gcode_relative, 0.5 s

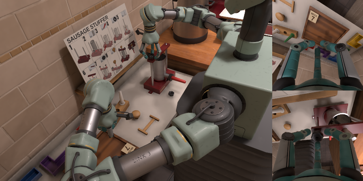R 495 -264 263, 0 0 -100, -65 -76 0, 43, tips 0 -30 146, 26 15 147, -25 15 147. L 409 258 257, 13 -8 -99, -77 62 -15, 17, tips 0 17 146, 14 -9 146, -14 -8 146. Base. Camera 1 602 921, 43 -60 -68, -85 -51 -10

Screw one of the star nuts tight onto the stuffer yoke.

T1 G91 G1 X0.1 Y1.2 Z-0.6 A0.0 B0.0 C0.0 S33.9
T1 M100 (thumb) 0.0 6.2 0.9
T1 M100 (index) -7.3 -4.2 -0.1
T1 M100 (middle) 6.7 -3.7 0.6
T2 G91 G1 X0.0 Y0.0 Z0.0 A0.0 B0.0 C0.0 S16.7
